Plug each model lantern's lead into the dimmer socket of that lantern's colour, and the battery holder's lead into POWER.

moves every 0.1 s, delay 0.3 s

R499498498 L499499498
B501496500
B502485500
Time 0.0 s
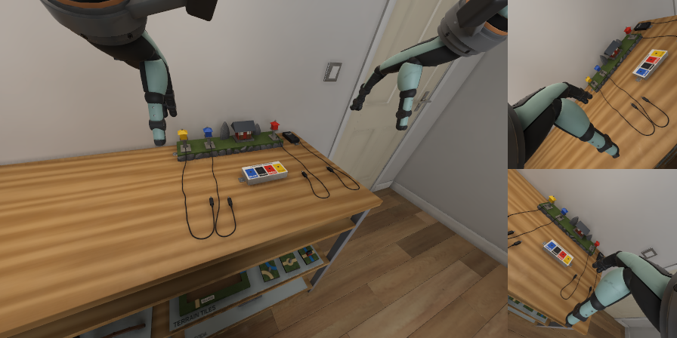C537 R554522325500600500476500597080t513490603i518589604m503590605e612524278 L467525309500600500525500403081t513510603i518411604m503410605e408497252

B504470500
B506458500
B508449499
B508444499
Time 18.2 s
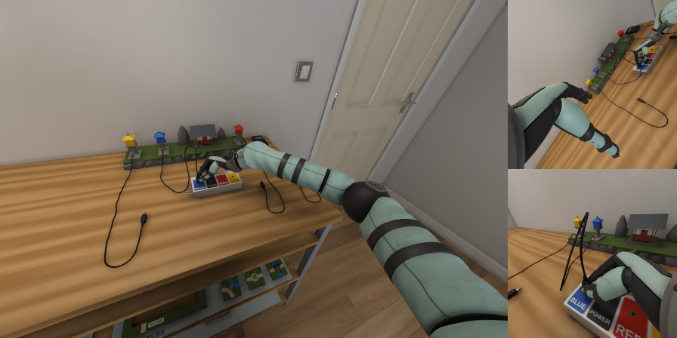C537 R460590355435565460446499584000t514532604i513550606m506538553e563565312 L410524292500600500509500400081t513510603i518411604m503410605e374517217

Rt502522490i505472487
Rt503525488i506469484
Rt504528486i506467482
Rt503522490i505474488
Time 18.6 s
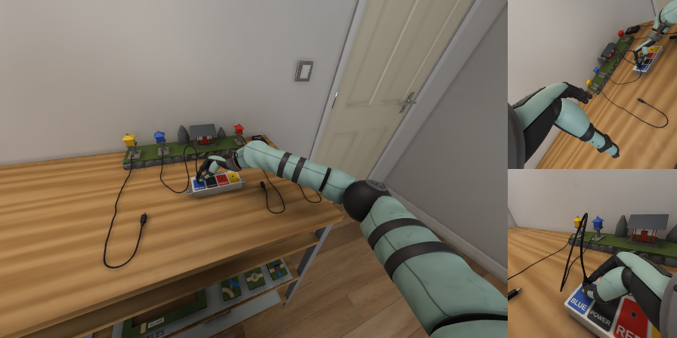C537 R460589355436565460446499584000t512532604i513550607m506538553e563564311 L410524292500600500508500400081t513510603i518411604m503410605e374517216

Rt501508497i501491497
R501499498t500499500i500501500
Rt500499500i500501500
Rt500498500i500501500
R501499499t500498500i500501500
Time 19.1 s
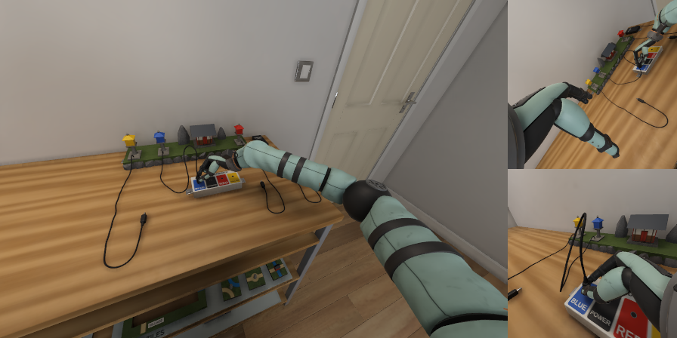C537 R460589355436565459446499584001t512531604i513551607m506538553e563564311 L410524292500600500509500400081t513510603i518411604m503410605e374517216

R502499500t500494500i500505499m500500501
R506495502t500492500i500507498m500500502
R510490504t501495501i500504499m500499506
R516482508503498499500m500497505
R520475511506496498500t501499500i500499500m500499506
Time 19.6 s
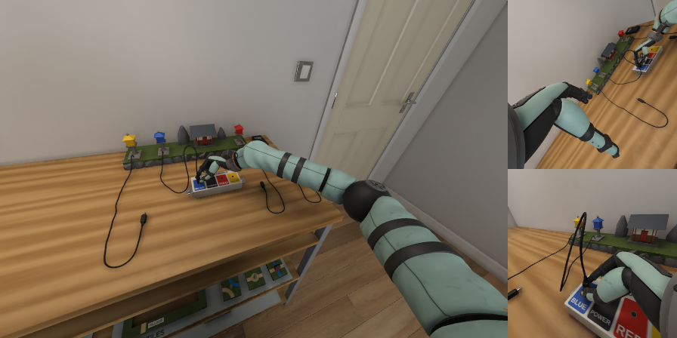C537 R461590355436565459446499584005t512528604i513554607m506538553e563564312 L410524292500600500509500400081t513510603i518411604m503410605e374517217

R517468509510494497500m500500504
R512463506513491496500
R510462504515490496500i500499500e496479502
R511465502515490496500m500500501
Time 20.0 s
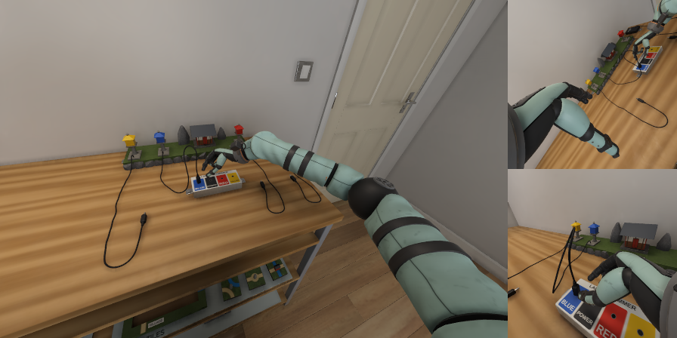C537 R467583359438568460444497583011t513523605i513558606m506536559e566561312 L410524292500600500509500400081t513510603i518411604m503410605e374517217

R519473502514490495500
R526481502515490495500
R530489503515490496500
R532495503514490496500
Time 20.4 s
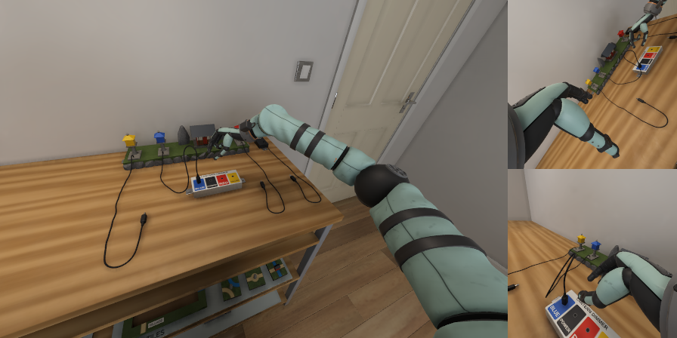C537 R472568362448579468432484572012t513522604i513557606m506536561e566553312 L410524292500600500509500400081t513510603i518411604m503410605e374517217

R531499503514490495500
R530500502514490495500
R529501502514490495500
R529501502515490496500
